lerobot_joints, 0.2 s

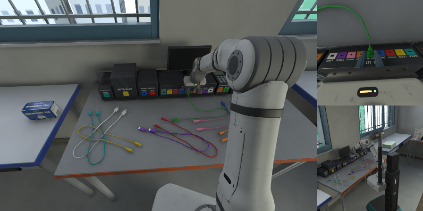R joints -16 29 97 4 34 -10, 660 184 81, 33 14 -94, -39 92 0, 24. Torso joints 391. Base. Head 17 46. Camera 1 174 603, 66 21 -72, 30 -95 0
{"j1.pos": -16.2, "j2.pos": 28.7, "j3.pos": 96.7, "j4.pos": 4.4, "j5.pos": 34.1, "j6.pos": -10.2, "grip.pos": 22, "t1.pos": 390.8, "forward.pos": 0.0, "left.pos": 0.0, "turn_left.pos": 0.0, "pan.pos": 17.4, "tilt.pos": 45.8}

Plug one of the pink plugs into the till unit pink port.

{"j1.pos": -14.0, "j2.pos": 25.0, "j3.pos": 99.8, "j4.pos": 12.6, "j5.pos": 36.8, "j6.pos": -30.6, "grip.pos": 24, "t1.pos": 390.7, "forward.pos": 0.1, "left.pos": 0.0, "turn_left.pos": 0.0, "pan.pos": 17.4, "tilt.pos": 45.8}
